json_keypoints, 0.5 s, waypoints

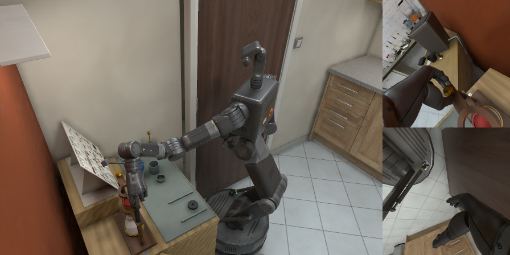R 92 -196 717, -81 -41 -42, 54 -26 -80, 96, tips 15 -12 123, 21 106 124, 4 106 125, -13 107 122, -28 104 102. L 175 791 1111, 1 0 -100, 75 -66 1, 25, tips 14 -26 124, 24 -66 125, 6 -66 125, -10 -41 65, -21 -39 59. Base. Camera -422 1314 2055, 42 -68 -59, -85 -53 0
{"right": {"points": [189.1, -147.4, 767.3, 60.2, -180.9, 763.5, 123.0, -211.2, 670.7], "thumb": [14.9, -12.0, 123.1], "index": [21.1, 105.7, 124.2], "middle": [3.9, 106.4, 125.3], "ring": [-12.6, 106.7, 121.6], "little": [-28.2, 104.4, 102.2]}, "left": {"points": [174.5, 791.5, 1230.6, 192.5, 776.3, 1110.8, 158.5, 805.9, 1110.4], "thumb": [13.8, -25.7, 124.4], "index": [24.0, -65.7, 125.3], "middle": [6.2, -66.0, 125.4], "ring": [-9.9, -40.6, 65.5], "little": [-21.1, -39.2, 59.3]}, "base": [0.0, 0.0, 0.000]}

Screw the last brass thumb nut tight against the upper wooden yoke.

{"right": {"points": [189.1, -147.7, 767.2, 60.2, -181.2, 763.4, 123.0, -211.4, 670.6]}, "left": {"points": [175.4, 790.8, 1230.4, 173.3, 780.9, 1110.4, 177.9, 800.4, 1110.4], "thumb": [14.7, -46.5, 118.7], "index": [22.5, -56.4, 123.0], "middle": [6.0, -56.0, 121.6], "ring": [-9.9, -40.6, 60.4], "little": [-20.3, -39.7, 55.4]}, "base": [0.1, 0.1, 0.000]}
